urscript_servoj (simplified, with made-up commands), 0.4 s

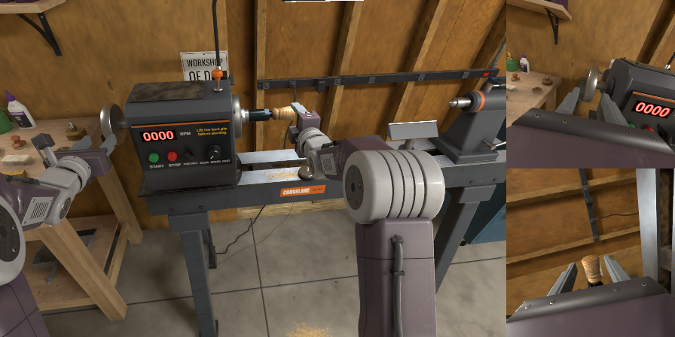R joints 5 32 98 -11 -32 98, 712 -222 208, 99 1 -14, -14 0 -99, 62. L joints 20 21 112 -34 -37 25, 638 303 222, 98 0 -18, 0 -100 0, 51. Torso joints 600. Camera 26 -10 612, 76 -10 -65, -13 -99 0
right: servoj([0.0926, 0.5616, 1.7049, -0.1837, -0.5600, 1.7119])
right: rq_move(111)
left: servoj([0.3488, 0.3618, 1.9475, -0.6015, -0.6409, 0.4382])
left: rq_move(138)
set_torso([0.600])

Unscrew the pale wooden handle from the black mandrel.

right: servoj([0.0763, 0.7556, 1.3828, -0.1740, -0.4392, 1.7249])
left: servoj([0.3000, 0.5103, 1.7335, -0.5707, -0.5650, 0.4428])
